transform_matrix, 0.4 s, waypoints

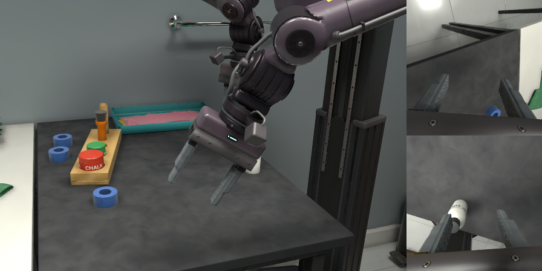R 243 -103 155, 7 0 -100, 7 -100 0, 60. L 589 157 161, 39 -30 -87, 70 -52 49, 70. Base. Camera 999 654 487, -61 -71 -35, -77 64 2
right matrix: 0.995 0.067 0.070 0.243 0.067 -0.998 0.001 -0.103 0.070 0.004 -0.998 0.155; gripper: 0.060
left matrix: 0.603 0.696 0.391 0.589 0.798 -0.524 -0.297 0.157 -0.002 0.491 -0.871 0.161; gripper: 0.070
base: 0.000 0.000 0.000

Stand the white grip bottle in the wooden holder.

right matrix: 0.988 0.154 -0.001 0.215 0.154 -0.988 -0.001 -0.061 -0.001 0.000 -1.000 0.141
left matrix: 0.604 0.692 0.396 0.589 0.797 -0.523 -0.301 0.158 -0.001 0.498 -0.867 0.161
